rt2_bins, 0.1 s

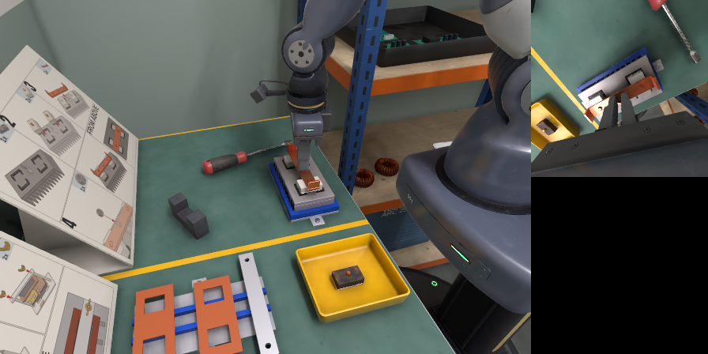R 307 -191 75, 0 1 -100, -27 -96 -1, 9. Base. Camera 510 293 471, -19 -74 -64, -96 28 -3

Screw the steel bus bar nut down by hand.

0 128 128 128 128 128 128 199 128 128 128
